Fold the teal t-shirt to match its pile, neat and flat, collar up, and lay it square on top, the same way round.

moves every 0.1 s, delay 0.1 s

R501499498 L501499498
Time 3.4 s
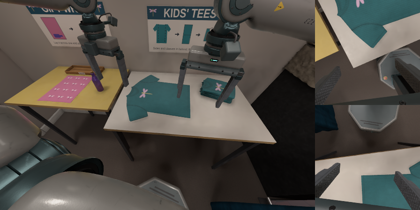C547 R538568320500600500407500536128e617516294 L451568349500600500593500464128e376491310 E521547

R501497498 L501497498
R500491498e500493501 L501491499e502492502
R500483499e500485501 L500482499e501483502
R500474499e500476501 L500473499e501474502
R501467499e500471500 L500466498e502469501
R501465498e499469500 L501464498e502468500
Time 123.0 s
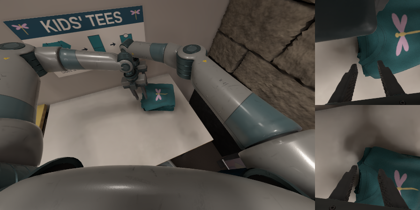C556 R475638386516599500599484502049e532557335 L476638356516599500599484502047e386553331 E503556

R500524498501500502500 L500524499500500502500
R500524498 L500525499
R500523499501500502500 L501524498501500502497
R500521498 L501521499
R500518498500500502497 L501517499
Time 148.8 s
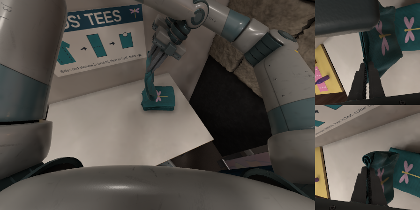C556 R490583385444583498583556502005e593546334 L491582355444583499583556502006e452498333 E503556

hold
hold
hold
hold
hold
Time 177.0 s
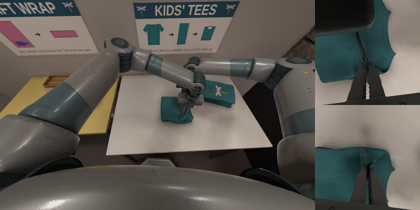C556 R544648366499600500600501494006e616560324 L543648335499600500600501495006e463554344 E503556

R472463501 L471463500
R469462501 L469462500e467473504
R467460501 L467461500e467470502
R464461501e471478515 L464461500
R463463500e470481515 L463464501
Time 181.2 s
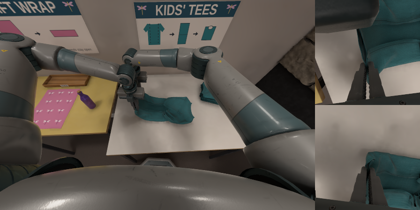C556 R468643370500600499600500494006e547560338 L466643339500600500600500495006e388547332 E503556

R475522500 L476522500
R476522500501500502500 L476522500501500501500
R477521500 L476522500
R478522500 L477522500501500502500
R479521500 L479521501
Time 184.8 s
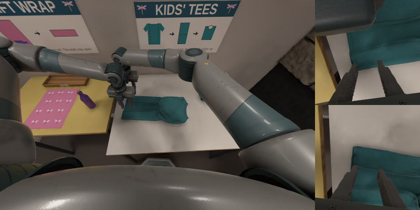C556 R455640370497600500600503495046e534560336 L454640340497600500600503494045e377544325 E503556

hold
hold
R503499499 L502499499
R503498499
hold
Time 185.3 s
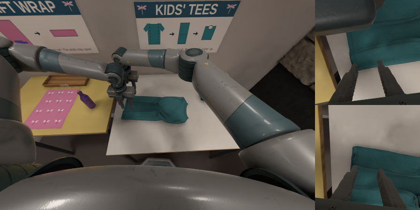C556 R455640371497600500600503495046e534560336 L454640340497600500600503494045e377544325 E503556

hold
hold
R506499498500496500500
R512498497500492500500
R518497496500488500500
R521496495500486500500
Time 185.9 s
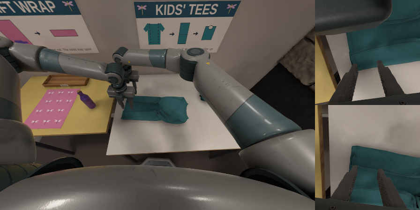C556 R457640370497600500600503498046e536560336 L454640340497600500600503494045e378544325 E503556

R524496495500484500500
R525496494500483500500
R527496494500481500500
R529496494500480499500
R530496493500479499500
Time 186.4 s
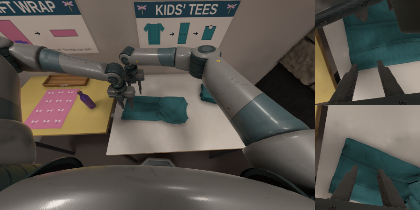C556 R466639369497600500598503520046e546559339 L454640340497600500600503494045e378544325 E503556

R532496493500478499500
R533496493500477500500
R534495493500476500500
R534495493500476500500
R535495493500475499500
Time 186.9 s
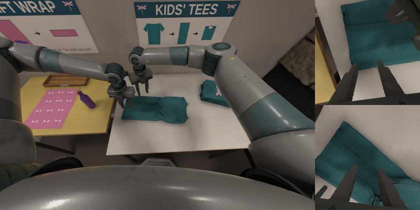C556 R478638367498600500587502549046e559557340 L454640340497600500600503494045e377544325 E503556

R535495493500475499500e531492499
R535495493500475499500
R535495492500476500500
R534495492500476500500 L501499499
R534495493500476500500
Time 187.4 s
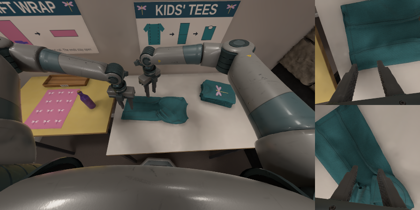C556 R491636364499600500565501576046e572554339 L454641340497600500600503494045e377544325 E503556

R533495494500477499500
R532496494500477499500
R530496493500478499500
R529496493500479500500
R528496494500481500500
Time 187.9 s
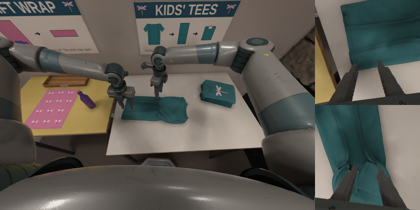C556 R504635362500600500537500593046e585552337 L454641340497600500600503494045e377544325 E503556

R526496495500482500500
R524497495500484500500
R521497495500485499500
R518497496500488499500
R513497497500491499500
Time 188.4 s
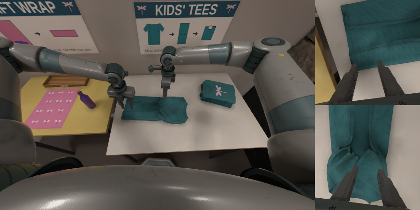C556 R514634360500600500513500599046e594551335 L454641340497600500600503494045e377544325 E503556

hold
hold
hold
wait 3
R499499499
hold
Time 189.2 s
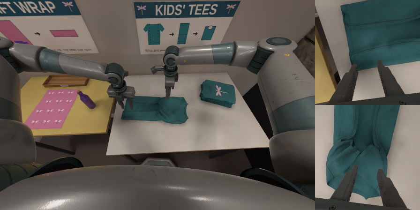C556 R517633360501600500505500600046e597550334 L454641340497600500600503494045e377544325 E503556

hold
hold
hold
R504500508500502501500 L509499500500503500500
R508500518500504501497 L519499501500506500500
R513499530500506500500 L530499502500510500500
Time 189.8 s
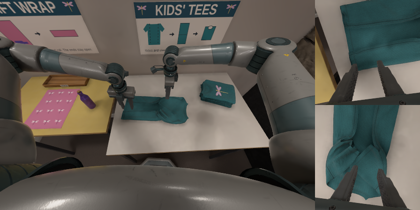C556 R517633361500600500506500600045e597551334 L455641340497600500600503493045e378544325 E503556

R516499538500507500500 L537499503500512500497
R517499543501508500500 L541499503500515499500
R518499545501508500500 L545499502500516499500
R518499545501508500500 L548499502500517499500e544500523
R517499544501508500497 L550500503500518499500
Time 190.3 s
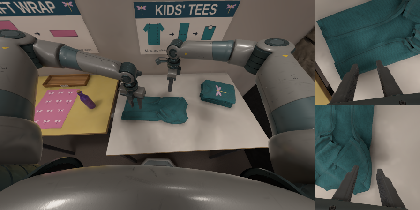C556 R523633377500600499516500599043e596551334 L470641341498600500597502475042e390545333 E503556

R515499539501507500500 L551500503500518499500
R513499533501506500500 L551500504500518499500
R508499521501504500500 L550499503500518499500
R505499511 L549499503500518499497
L546499502500517499500e543503512
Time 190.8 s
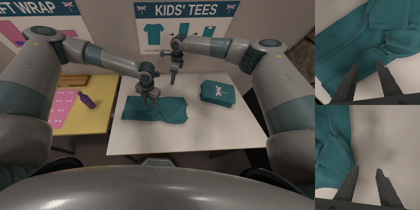C556 R528634391500600500525500597040e592552335 L490641343499600500587501451042e409546341 E503556

L542499502500515499500e541501509
L537499502500513499500
L531500502500511499500
L521500501
R499498499 L511499500500504499500
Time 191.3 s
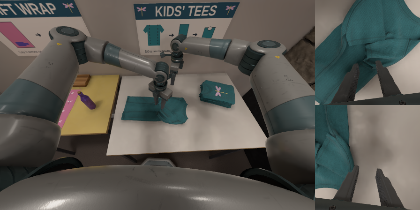C556 R529635391500600500525500597040e592553335 L505642344499600500576500435039e424547345 E503556

hold
hold
hold
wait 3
R499499499 L498499499
hold
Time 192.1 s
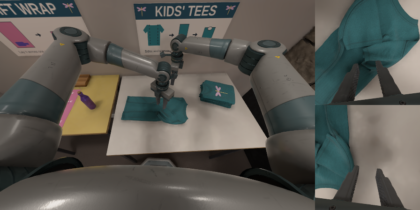C556 R529635391500600500525500597040e592553335 L507642344500600500575500434039e427548345 E503556

hold
hold
L499499499
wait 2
L502511503500498500500
L505522506500497500503
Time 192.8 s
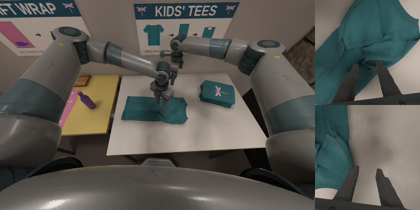C556 R528635391500600500525500597040e592553335 L506642344500600500575500434039e426548345 E503556

L507531508500496500500
L507532508500495500500
L505529507501495500500
L503527505501495500500
L502523503
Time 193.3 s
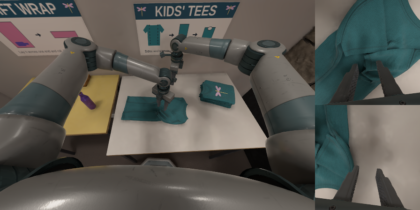C556 R528635391500600500525500597040e591553335 L509654348500600500579500438042e429555345 E503556

L501521500
L501518499e505513499
L500517499e504511499
L500515499e503510499
L499512499e502508499
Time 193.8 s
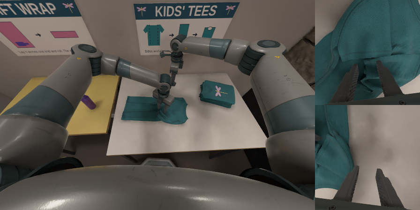C556 R528635391500600500525500597040e592553335 L509663348500600500580500440042e431561345 E503556

L500507499
hold
L500501499500500500497
L499500499500500500496
hold
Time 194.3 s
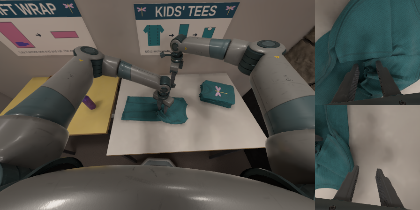C556 R528635391500600500525500597040e592553335 L510665348500600500580500440039e432563345 E503556

L499500499500499500503
hold
hold
hold
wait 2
L500499499500501500496
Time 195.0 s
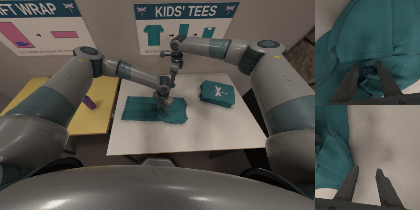C556 R528635391500600500525500597040e591553335 L509665348500600500580500441041e431563345 E503556

L501499498500501500490
L502500498
L503500497500500500497
L503500497
L502499497500500500496
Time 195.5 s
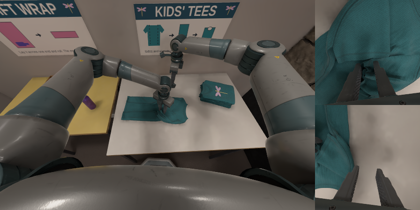C556 R528635391500600500525500597040e591553335 L510665348500600500580500440028e432564345 E503556

L502500497
L502500497501500500496
L503500497
L503499497500500500495
L503499497
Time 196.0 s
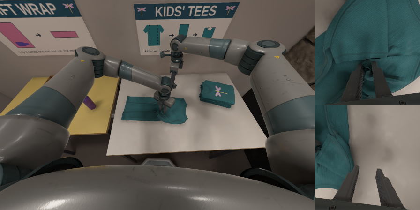C556 R528635391500600500525500597040e592553335 L511665347500600500580500440015e433564345 E503556

L502500497500500500496
L502500497
L502500497
hold
hold
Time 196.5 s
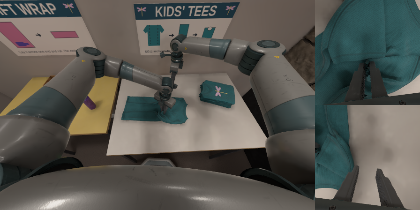C556 R528635391500600500525500597040e592553335 L512665346500600500580500440012e434564345 E503556

hold
hold
L501500498500500500494
L503500497500500500494
hold
hold
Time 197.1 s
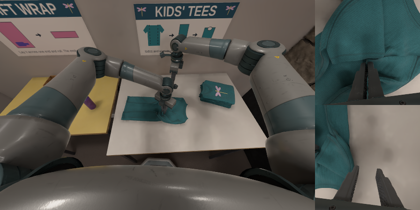C556 R528635391500600500525500597040e592553335 L513665346500600500580500440004e434564345 E503556

hold
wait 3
L501491498500505500500
L503481497500510500500
L505473496500515500500
L506470495500516500500
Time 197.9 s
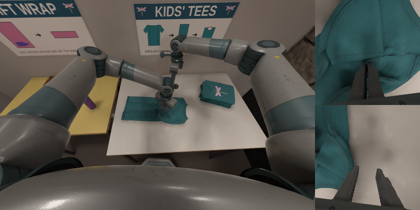C556 R528635391500600500525500597040e592553335 L513663345500600500577500437004e435563345 E503556

L507469494500517500500e506476503
L508468493500517500500e506478502
L509466491501518500500e508474502
L510464488502519501500e510476501
Re497501501 L511464484503520501500e511475501
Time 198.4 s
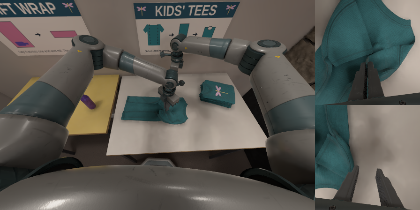C556 R528635391500600500525500597040e592553335 L516651343500600500561500420004e437553346 E503556

L511464481503521501500e511475501
Re497502501 L511467479503521500500
L510470477503521500500
L509477475504520501500
L507481475505519502500
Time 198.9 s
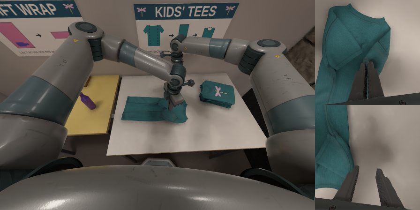C556 R528635391500600500525500597040e591553335 L521638336501600504536504407004e441544346 E503556

L506485473505518502500e516483499
L505488471505518501500
L503491469505518501500
L502494468506517501500
L501497469507515502500
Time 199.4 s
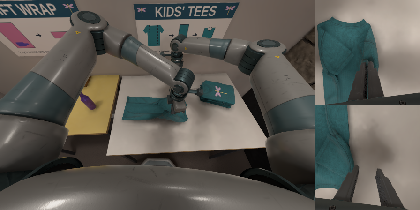C556 R528635391500600500525500597040e591553335 L523632326501599511510511401004e448537346 E503556

L500500469508512502500
L500505468508510502500
L499509468508509502500
L499514468508508502500
L498516469508508501500
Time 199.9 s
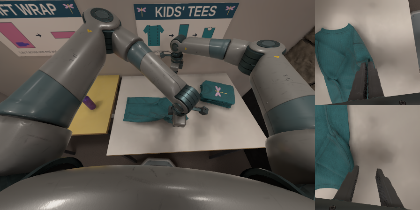C556 R528635391500600500525500597040e591553335 L524633314501598522492522403004e459536344 E503556

L498513477506506501500
hold
L499502494
hold
hold
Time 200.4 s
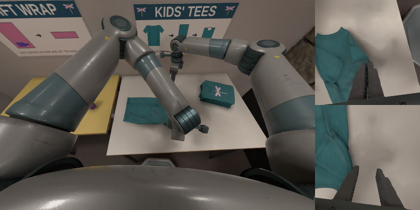C556 R528635392500600500525500597040e591553336 L523637306502596529485529406004e469540342 E503556

hold
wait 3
R496502486500499500500
R494505472500497500503
R491509456500494500500
R490511447500493500500
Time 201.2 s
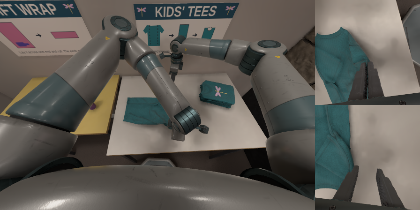C556 R528636388500600500524500597043e593553335 L524637305502596529485529405004e470540342 E503556

R488512440500492500500
R487513436499492500500
R487513436499492500500
R487513438499492500503
R488512444499492500500
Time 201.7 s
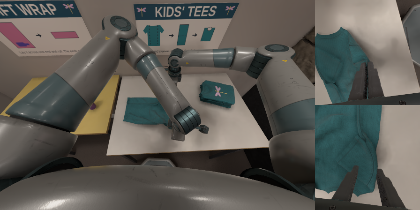C556 R523641366500600501514499599043e599556333 L523637305502596529485529405004e470540342 E503556

R490510453499493500500 L499499499501500500500
R493506468
R496503483
hold
hold
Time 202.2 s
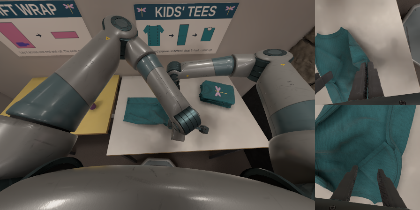C556 R520645349500600500505500600046e601559332 L523637306501596530485529406004e470540342 E503556

hold
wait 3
R498499499
hold
hold
hold
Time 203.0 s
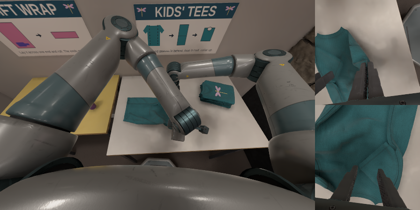C556 R519645349500600500505500600046e600559332 L523637305501595530485530406004e470540342 E503556

hold
R503515492500500500494
R507530486500500500492
R509540482
R508538485
R504531490
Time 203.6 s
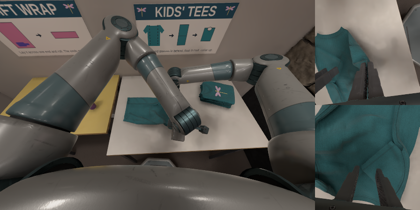C556 R521653346500600499506501600038e602564331 L524637305501595530485530406004e470540342 E503556

R502524495
R500519498
R499515499
R499512499
R499508500
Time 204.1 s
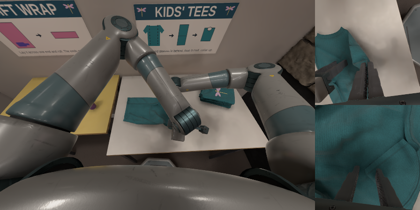C556 R522663343500600499505501600038e602571329 L523637305501595530485530406004e470540342 E503556

hold
hold
hold
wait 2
R499500499503500500496
R499500500505500500492
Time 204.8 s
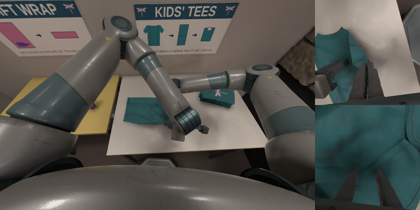C556 R522666344500600500505500600038e602572329 L523637306501595530485530406004e470540342 E503556

R500500501
R500500502502500499490
R500500503
hold
R499500502500500500494
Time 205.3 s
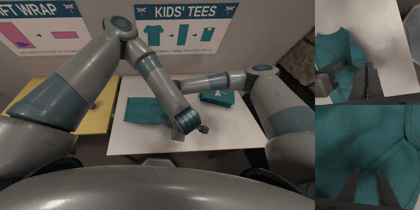C556 R522666344500600504505496600028e602572329 L523637306501595530485530406004e470540342 E503556

R499499502501500500490
R499500502
R500500502500500500497
R500500503500500500500e498497502
R500500503500500500496 Le497498501
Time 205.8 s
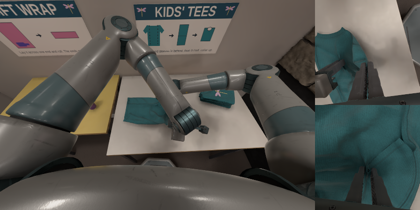C556 R522666346500600504505496600016e602572329 L523637306501595530485530406004e470540342 E503556

hold
R499499502
hold
hold
hold
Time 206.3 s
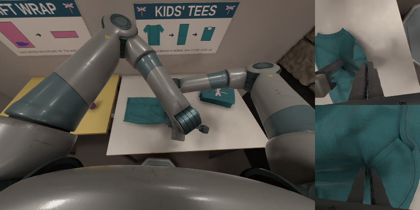C556 R523665347500600504505496600012e601570330 L524637306502595530485530406004e470538342 E503556

hold
hold
R499498500498500500500
R499496500496500500500
hold
R499497499
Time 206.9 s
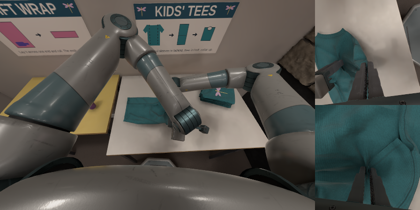C556 R522664347500600501505499600012e601570330 L523637306501595530485530406004e470538342 E503556

hold
hold
R500499498495500500504
R500500497491500500509
R499500497488500501500
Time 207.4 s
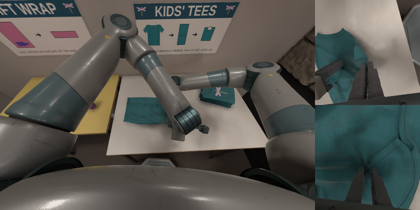C556 R523664347500600498506502600021e601570330 L523636306501595530485530406004e470538342 E503556

R499500496488500501500
hold
R499499497495500500500
hold
hold
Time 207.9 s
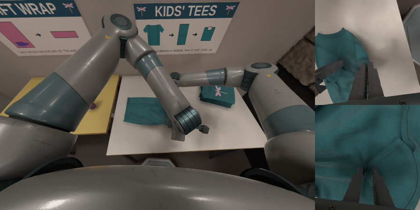C556 R523664346499599485505515599021e600571330 L523637305501595530485530406004e470538342 E503556

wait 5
L499500494
L499501489
L498502482
L498502479
L498503478
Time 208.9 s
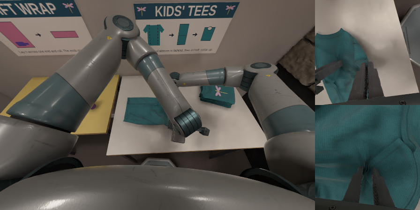C556 R523664346499599485505515599021e599571330 L523637303501595530485530406004e472539342 E503556

L498502480
L498501486
hold
hold
hold
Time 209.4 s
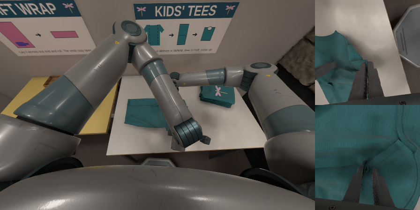C556 R523664346499599485505515599021e599571330 L523638297501595530485530406004e477542340 E503556

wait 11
R499500497500500500509
R499499495500500500519
R499499493
R499500493
R499500494
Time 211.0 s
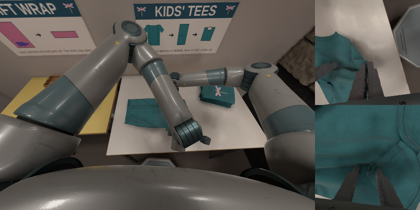C556 R522664345499599485505515599040e600571330 L523638297501595530485530406004e477542340 E503556

L500500500
L500501504
L500502509
L501504514
L501505518
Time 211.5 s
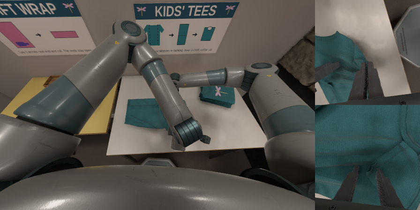C556 R522664344499599485505515599040e600571330 L523638298501595530485530406004e476542341 E503556

L501505521
L501505521
L501505519
L501504517
hold
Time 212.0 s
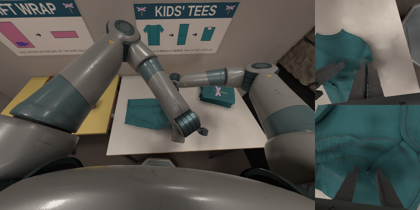C556 R522664343499599485505515599040e600571330 L524641306501596530485529406004e471542342 E503556

L500501505
hold
hold
hold
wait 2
R499500500502500500496
